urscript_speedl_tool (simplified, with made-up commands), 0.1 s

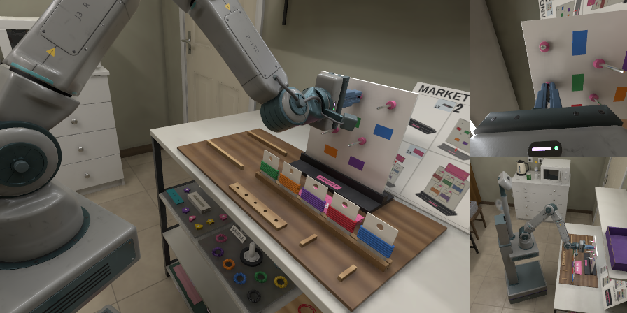R 281 158 621, 82 0 58, -1 100 1, 4. Base. Camera 409, 2 47 88, 100 -5 0

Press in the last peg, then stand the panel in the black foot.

speedl(in_tool([-0.005, 0.012, 0.000, 0.03, 0.00, -0.02]), a=5)
rq_move(198)
set_base([0.000, 0.000, 0.00])
